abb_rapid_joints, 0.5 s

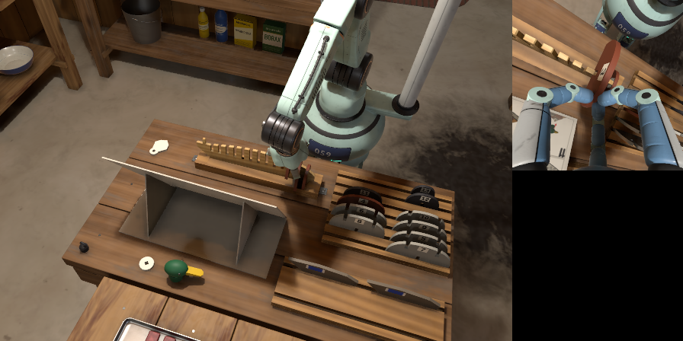R joints 12 14 105 -1 80 -100, 318 -81 999, -47 4 -88, 3 100 3, 5, tips 0 -15 132, 7 5 132, -6 5 131. Torso joints 230. Base. Camera 1077 29 1882, -61 -17 -77, -29 96 2
MoveAbsJ [11.8,13.6,104.5,-1.3,80.1,-100.4], vmax, fine, tool0;
g_MoveTo 4.7;
Set_thumb [0.0,-14.9,132.3];
Set_index [6.7,4.8,131.6];
Set_middle [-6.2,4.9,131.0];
Set_torso [230.0];
Set_base [0.0,0.0,0.0];

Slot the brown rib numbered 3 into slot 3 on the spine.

MoveAbsJ [11.6,17.7,107.3,-1.2,73.1,-100.1], vmax, fine, tool0;
g_MoveTo 0.0;
Set_thumb [0.0,-5.3,126.1];
Set_index [4.6,-3.8,127.4];
Set_middle [-5.2,-3.7,127.7];
Set_base [0.0,0.1,0.0];
